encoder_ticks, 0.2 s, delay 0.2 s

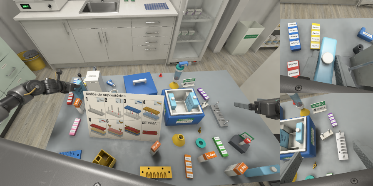R joints 96 76 -109 122 -37 -20 -76, 532 -386 307, 62 25 -74, 38 -93 0, 104. L joints 17 61 -29 78 -29 -14 -112, 583 573 124, 71 -3 -71, -4 -100 0, 32. Torso joints 883. Base. Head 13 52. Camera 123 17 771, 60 14 -79, 22 -97 0
3146,2910,803,3433,1624,1825,1180,104,2243,2738,1723,2941,1723,1887,774,32,883,0,0,2048,2195,2640

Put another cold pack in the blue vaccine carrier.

3146,2911,803,3434,1625,1825,1179,104,2243,2753,1729,2964,1710,1878,793,0,883,0,0,2048,2194,2641
